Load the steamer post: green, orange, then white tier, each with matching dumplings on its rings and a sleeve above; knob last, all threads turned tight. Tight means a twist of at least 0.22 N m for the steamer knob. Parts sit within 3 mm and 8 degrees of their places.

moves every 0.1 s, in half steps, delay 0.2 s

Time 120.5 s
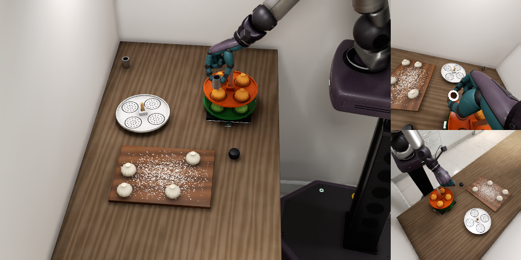C545 R518771586487593465406500535012t515526624i515562625m507544565r491541557l479540552e605654591

R545472577500512500500r499501499l500501499e558490509
R547484580501512498500
R539498571501510498500
R525504551500506500500
R512506526
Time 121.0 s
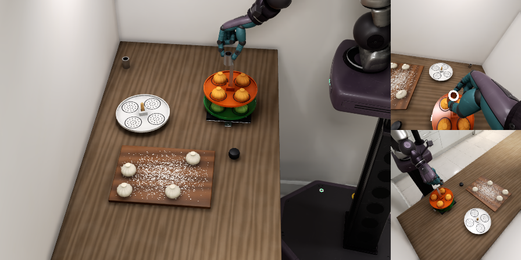C545 R527761602483593466410500545012t515526624i515562625m507545563r490542556l478542551e621650597

hold
hold
hold
R501506503501500498500
R501516503
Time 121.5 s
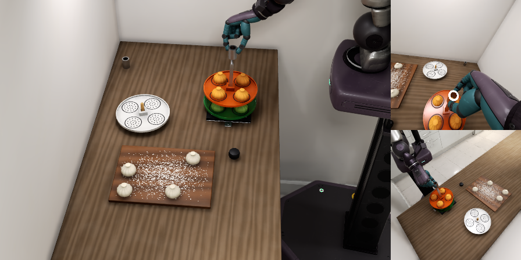C545 R530762608482593467412500547012t515526624i515562625m507545563r490542556l478542551e621650597

R501530503
R502544501
R502554501
R502558501
R502558501
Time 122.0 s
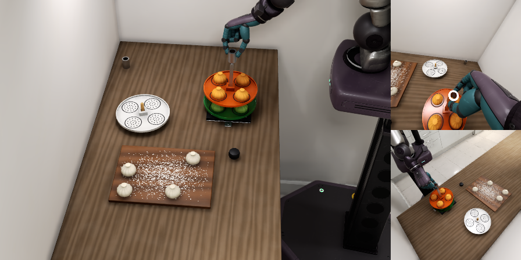C545 R530767608483593467412501547012t515526624i515562625m507545563r490542556l478542551e616651598

R502556501
R503556502
R503558502
R503556502
R503554502
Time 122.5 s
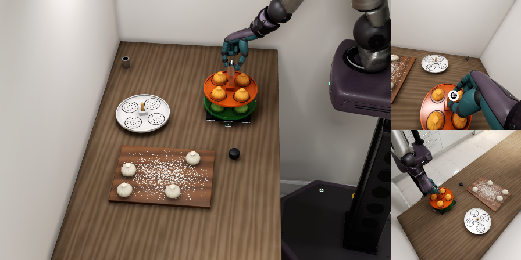C545 R530780608483593467412501547012t515526624i515562625m507545563r490542556l478542551e601655596

R503542502
R502528501
R502514501
hold
hold
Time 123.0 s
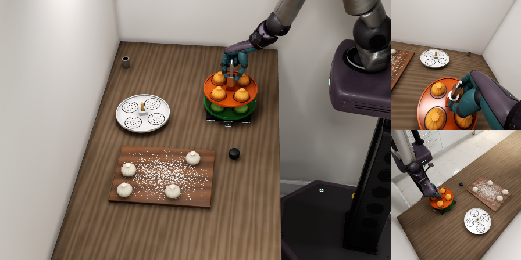C545 R530791608483593467412501547012t515526624i515562625m507545563r490542556l478542551e587662594

hold
Rt500506499i501495499r500501500
Rt499500500i500500501r500500499
Rt500498500i500502500r500499500
Rt500496500i500504500r500499500
